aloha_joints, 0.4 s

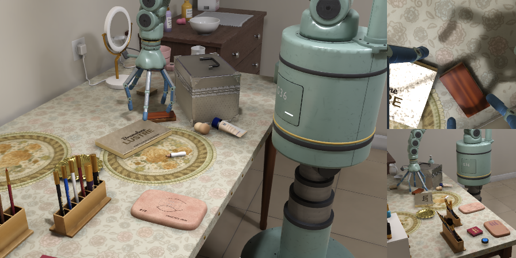R joints 45 22 -5 19 10 12 141, 441 -328 55, 5 0 -100, -100 8 -5, 113, tips 0 -63 192, 132 -43 171, 37 51 192, -37 51 192, -132 -43 171. Torso joints 207. Camera 782 927 623, -33 -83 -45, -93 36 1
[0.787, 0.386, -0.086, 0.331, 0.173, 0.206, 2.455, 0.62, 0.000, -0.063, 0.192, 0.132, -0.043, 0.171, 0.037, 0.051, 0.192, -0.037, 0.051, 0.192, -0.132, -0.043, 0.171, 0.207]

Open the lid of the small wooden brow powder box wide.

[0.791, 0.411, -0.080, 0.328, 0.163, 0.185, 2.420, 0.62, 0.000, -0.063, 0.192, 0.137, -0.045, 0.166, 0.037, 0.051, 0.192, -0.037, 0.051, 0.192, -0.137, -0.045, 0.166, 0.207]
